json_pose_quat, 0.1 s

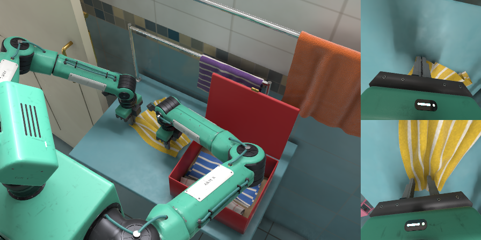R 565 -6 32, 0 1 -100, 100 -1 0, 33. L 576 186 14, -2 0 -100, 100 0 -2, 2. Base. Camera -87 -480 1328, 48 31 -82, 53 -85 -1
{"right": {"position": [0.565, -0.006, 0.032], "rotation": [0.003, -0.709, -0.705, -0.002], "gripper": 0.033}, "left": {"position": [0.576, 0.186, 0.014], "rotation": [0.007, -0.708, -0.706, 0.007], "gripper": 0.002}, "base": [0.000, 0.000, 0.000]}

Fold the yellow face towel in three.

{"right": {"position": [0.563, -0.010, 0.033], "rotation": [0.003, -0.709, -0.705, -0.001], "gripper": 0.042}, "left": {"position": [0.576, 0.188, 0.011], "rotation": [0.008, -0.708, -0.706, 0.006], "gripper": 0.000}}
